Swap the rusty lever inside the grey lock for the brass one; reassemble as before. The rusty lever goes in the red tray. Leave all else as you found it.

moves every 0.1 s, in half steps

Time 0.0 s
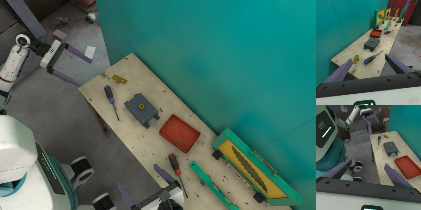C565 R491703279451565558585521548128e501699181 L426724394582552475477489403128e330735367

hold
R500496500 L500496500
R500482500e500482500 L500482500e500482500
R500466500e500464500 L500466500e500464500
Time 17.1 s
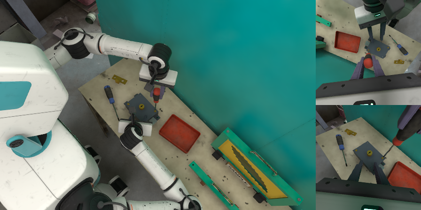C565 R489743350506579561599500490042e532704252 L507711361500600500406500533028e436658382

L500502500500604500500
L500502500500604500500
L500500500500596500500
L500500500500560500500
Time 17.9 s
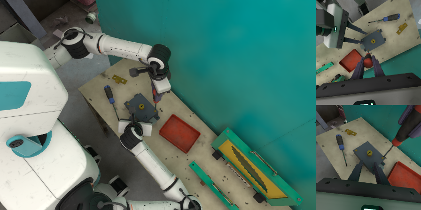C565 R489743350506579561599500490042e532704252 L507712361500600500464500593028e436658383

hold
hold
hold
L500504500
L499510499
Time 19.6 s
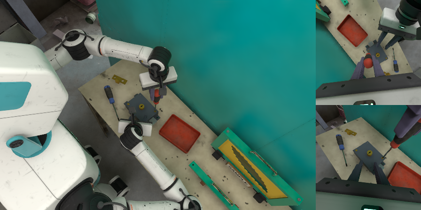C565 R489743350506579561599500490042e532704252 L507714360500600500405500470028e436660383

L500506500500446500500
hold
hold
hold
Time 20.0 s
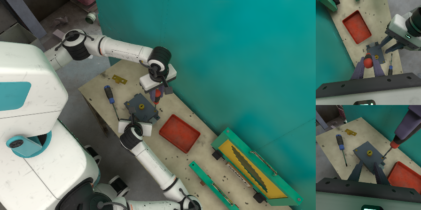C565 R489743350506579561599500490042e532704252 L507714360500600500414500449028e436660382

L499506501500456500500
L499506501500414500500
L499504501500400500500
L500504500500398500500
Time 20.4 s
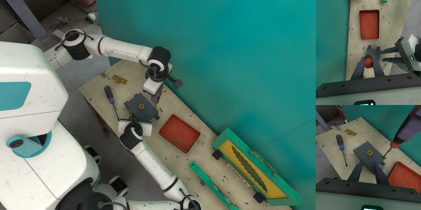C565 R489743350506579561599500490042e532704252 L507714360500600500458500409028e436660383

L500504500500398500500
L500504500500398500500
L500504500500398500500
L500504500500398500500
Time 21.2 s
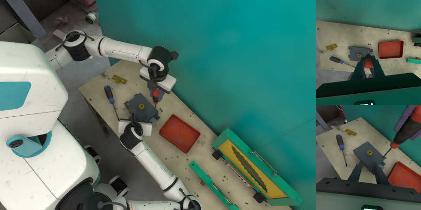C565 R489743350506579561599500490042e532704252 L506714360500600500589500454028e436662383

L500504500500398500500
L500504500499398499500
L500504500500398500500
L500504500500398500500
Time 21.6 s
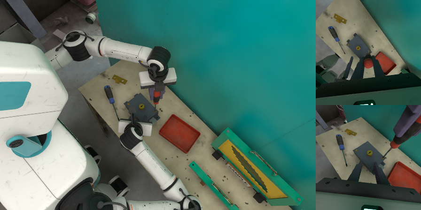C565 R489743350506579561599500490042e532704252 L506714360500600500598500519028e436662383

L500504500500398500500
L501504501499404499500
L501504501500440500500
L501504501500478500500
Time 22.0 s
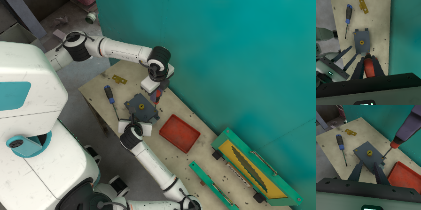C565 R489743350506579561599500490042e532704252 L506714360500600500567500574028e436662383

hold
hold
L500500500500506500500
L500496500500520500500
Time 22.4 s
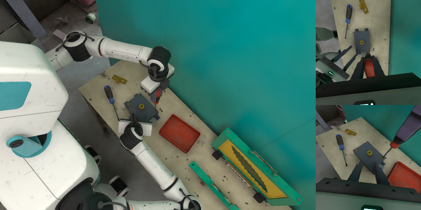C565 R489743350506579561599500490042e532704252 L506714360500600500568500573028e436662383

L500494500500556500500
L500496503500590500500
L500500503500606500500
L500500500500608500500
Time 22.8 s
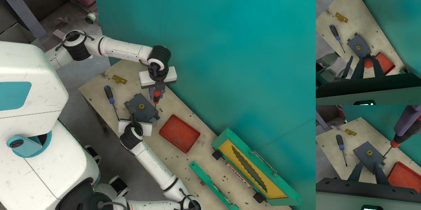C565 R489743350506579561599500490042e532704252 L506713361500600500599500513028e436661383

L500500500500608500500
L500500500500608500500
L501500501500608500500
L503498500500608500500
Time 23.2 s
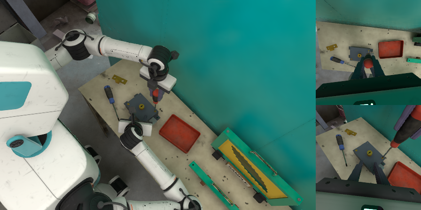C565 R489743350506579561599500490042e532704252 L506713361500600500577500437028e436661383

L501498499500608500500
L500500500500608500500
L500500500500608500500
L500500500500608500500
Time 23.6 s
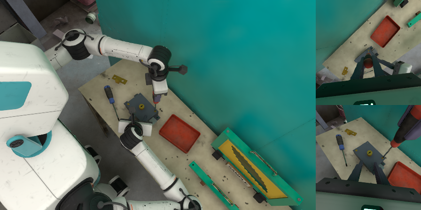C565 R489743350506579561599500490042e532704252 L507713361500600500507500400028e436660383

L500500500500608500500
L500500500500608500500
L500500500500608500500
L500500500500608500500
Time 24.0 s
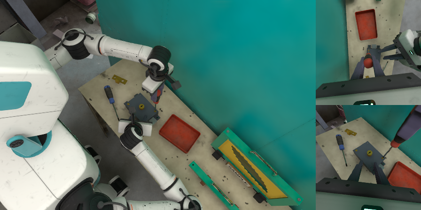C565 R489743350506579561599500490042e532704252 L507713361500600500432500427028e436660383

L500500500499608501500
L500500500499608501500
L500500497500608500500
L500498497501608499500
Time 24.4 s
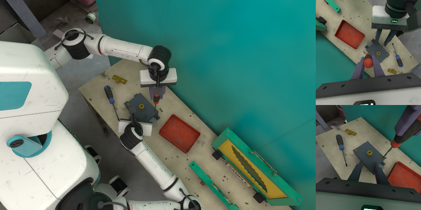C565 R489743350506579561599500490042e532704252 L507713360500600500400500499028e436659383

L500498500500608500500
L499500501500608500500
L500500500500608500500
L500500500500600500500
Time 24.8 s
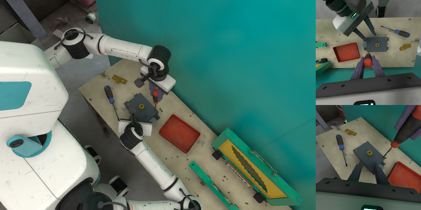C565 R489743350506579561599500490042e532704252 L507713361500600500430500572028e436659383

L500504500501564501500
L500508500501516501500
L500506500500458500500e499512501
L500506500501412499500
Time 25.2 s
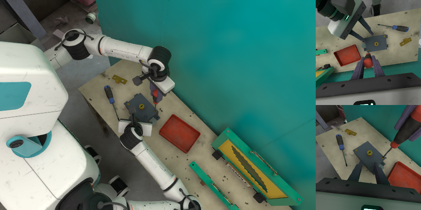C565 R489743350506579561599500490042e532704252 L507714360500600500428500569028e436660383

L500504500500392500500
R500500500 L501504501500388500500
L501504501500388500500
L500504500500388500500
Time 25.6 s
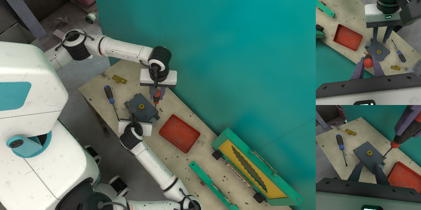C565 R489743350506579561599500490042e532704252 L507714360500600500400500494028e436660382

L499504501500388500500
L499504501500388500500
L499504501500388500500
L500504500500388500500
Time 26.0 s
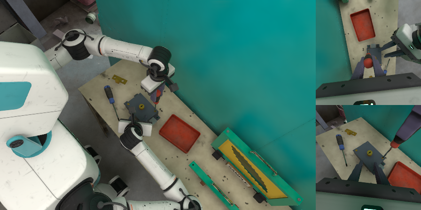C565 R489743350506579561599500490042e532704252 L507714360500600500430500429028e436660383

L500504500500388500500
L500504500500390500500
L499504501500390500500e497510503
L499504501500388500500
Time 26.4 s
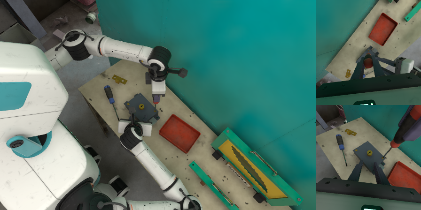C565 R489744350506579561599500490042e532704252 L507714361500600500515500401028e436661383

L500504500500388500500
L500504500500388500500
L500504500500388500500
L500504500500388500500
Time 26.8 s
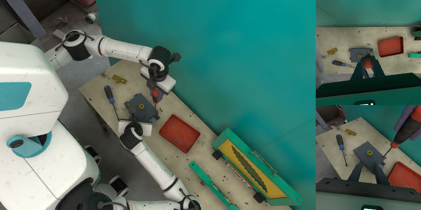C565 R489743350506579561599500490042e532704252 L506714361500600500583500444028e436661383

L500504500500388500500
L500504500500388500500
L500504500500388500500
L500504500500388500500e500514500
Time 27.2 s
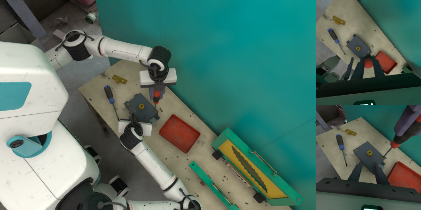C565 R489743350506579561599500490042e532704252 L506714360500600500597500524028e436661383

L500504500500388500500
L500504500500396500500
L500504500500434500500
hold
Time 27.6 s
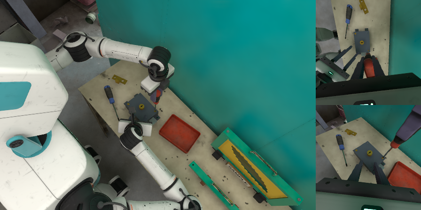C565 R489743350506579561599500490042e532704252 L506714360500600500567500574028e437663382

L500504500500494500500
hold
hold
L501500501500508500500
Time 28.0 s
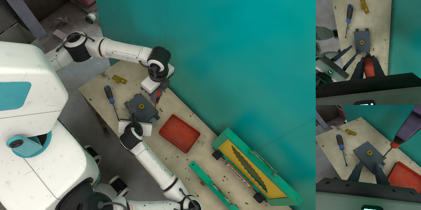C565 R489743350506579561599500490042e532704252 L506714360500600500567500574028e437663382

L500496503500522500500
L500494503500554500500
L500496500500588500500
L500500500500604500500
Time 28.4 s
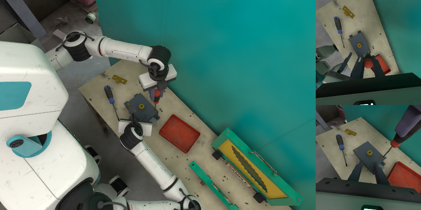C565 R489743350506579561599500490042e532704252 L506713360500600500594500533028e437662382

L500500500500608500500
L500500500500608500500
L500500500500608500500
L500500500500608500500
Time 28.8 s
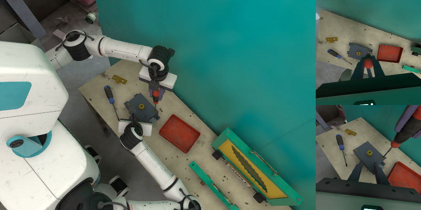C565 R489743350506579561599500490042e532704252 L506713360500600500593500463028e436661383

L501500501500608500500
L501500501500608500500
L500498500500608500500
L500498500500608500500
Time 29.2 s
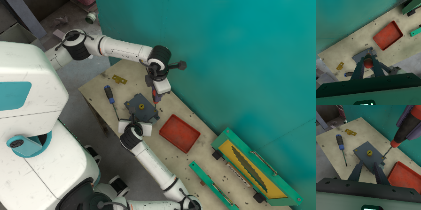C565 R489743350506579561599500490042e532704252 L506713361500600500527500404028e436660383

L500500500500608500500
L501500499500608500500
L501500499500608500500
L500500500500608500500
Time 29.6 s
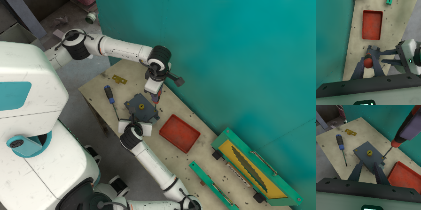C565 R489743350506579561599500490042e532704252 L507713361500600500458500409028e436660383

L500500500500608500500
L500500500499608501500
L500500500499608501500
L499500499500610500500
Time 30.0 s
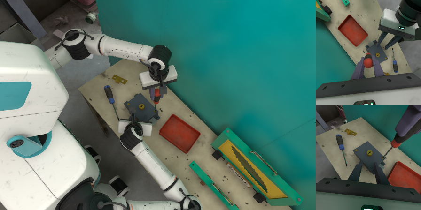C565 R489743350506579561599500490042e532704252 L507713361500600499405500469028e436660383

L499498499501610499500
L500498500500608500500
L500500500500608500500
L500500500500608500500
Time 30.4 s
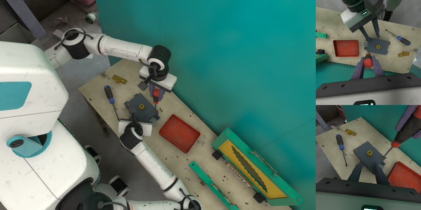C565 R489743350506579561599500490042e532704252 L507713360500600500418500557028e436659383

L500500500501600501500
L500504500501562501500
L499508499500516500500
L500506500500458500500
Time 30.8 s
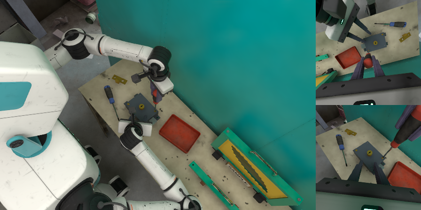C565 R489743350506579561599500490042e532704252 L507713360500600500444500583028e436659383

L500506500500412500500e499512501
L500504500500392500500
L500504500500390500500
L501504501500390500500
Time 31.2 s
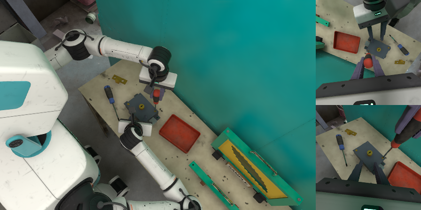C565 R489743350506579561599500490042e532704252 L507714360500600500401500515028e436660383

L501504501500388500500
L499504501500388500500
L499504501500388500500
L499504501500388500500
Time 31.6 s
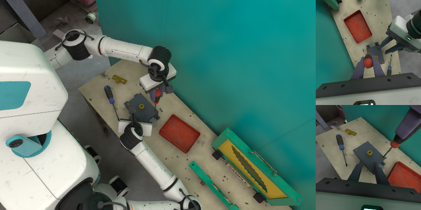C565 R489743350506579561599500490042e532704252 L507714360500600500423500437028e436660383

L500504500500388500500
L500504500500388500500
L500504500500390500500
L500504500500390500500
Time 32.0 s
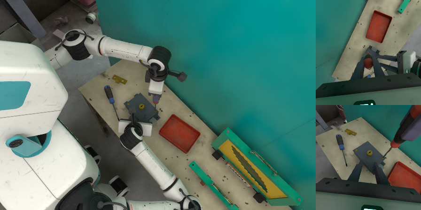C565 R489743350506579561599500490042e532704252 L507714360500600500484500401028e436660383

L500504500500388500500
L499504501500388500500e497510503
L499504501500388500500
L500504500500388500500
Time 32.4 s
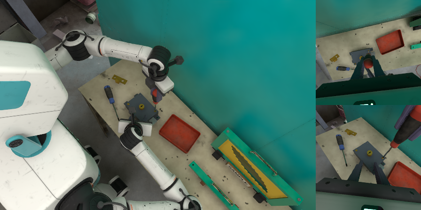C565 R489743350506579561599500490042e532704252 L506714361500600500570500429028e436661383

L500504500500388500500
L500504500500390500500
L500504500500390500500
L500504500500388500500
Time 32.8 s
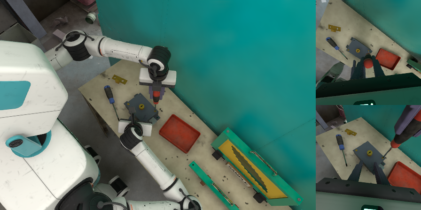C565 R489743350506579561599500490042e532704252 L506714360500600500600500503028e436661383

L500504500500388500500
L500504500500388500500
L500504500500396500500
L500504500500434500500e501514499
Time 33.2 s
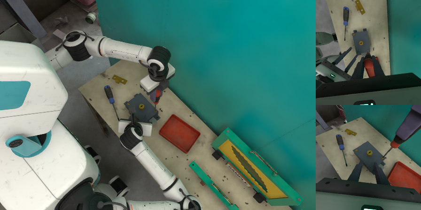C565 R489743350506579561599500490042e532704252 L506713360500600500574500567028e436662383

hold
hold
L501504501500498500500
hold
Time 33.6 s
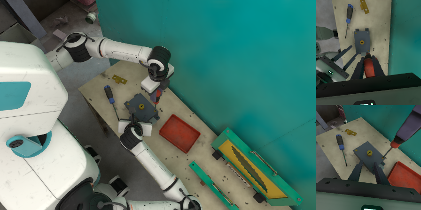C565 R489743350506579561599500490042e532704252 L506713360500600500567500574028e437663382

L501504501500500500500
L500500500500508500500
L500496500500520500500
L499496501500554500500
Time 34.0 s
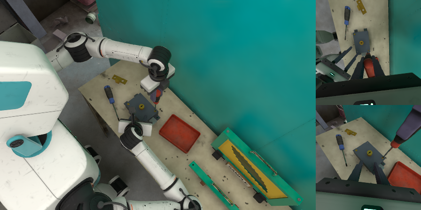C565 R489743350506579561599500490042e532704252 L506713360500600500576500565028e437663382

L499496501500590500500
L501498501500606500500
L501500501500608500500
L500500500500608500500
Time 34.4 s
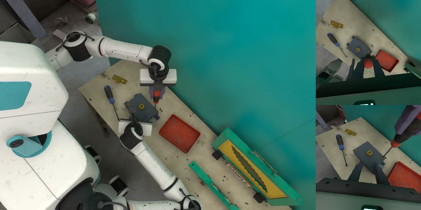C565 R489743350506579561599500490042e532704252 L506713361500600500600500493028e437662382

L500498500500608500500
L500498500500608500500
L500500500500608500500
L500500500500608500500
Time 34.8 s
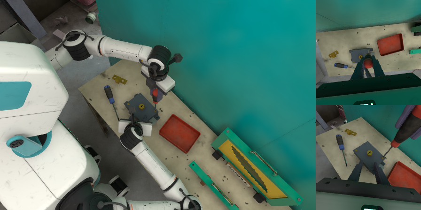C565 R489743350506579561599500490042e532704252 L506713361500600500563500422028e436661383

L500500500500608500500
L501500501500608500500
L501500501500608500500
L501500499500608500500
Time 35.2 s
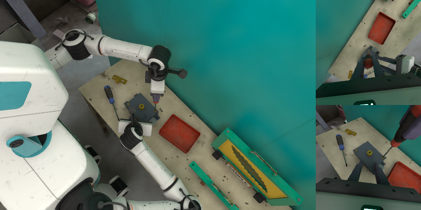C565 R489743350506579561599500490042e532704252 L507713361500600500486500401028e436660383

L501500499500608500500
L501500499500608500500
L500500500499608501500
L500500500500608500500
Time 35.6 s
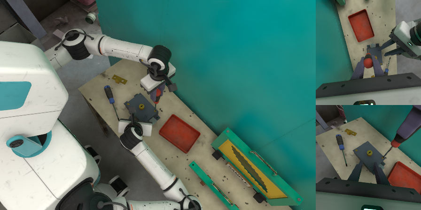C565 R489743350506579561599500490042e532704252 L507713361500600500419500442028e436660383

L499500499500608500500
L499498499500608500500
L500500500500608500500
L500500500500608500500
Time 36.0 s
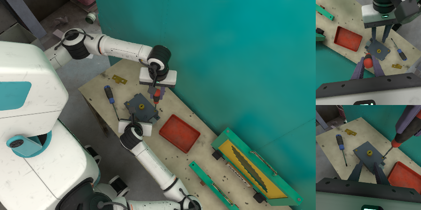C565 R489743350506579561599500490042e532704252 L507713360500600500402500520028e436659383

L500500500501608501500
L500500500501608501500
L500500500500602500500
L500504500500564500500
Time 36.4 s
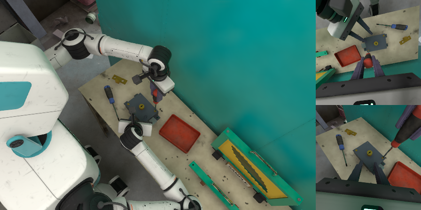C565 R489743350506579561599500490042e532704252 L507713360500600500437500578028e436659383

L500508500500514500500
L500506500500456500500
L500506500500412500500e497512503
L500504500500394500500
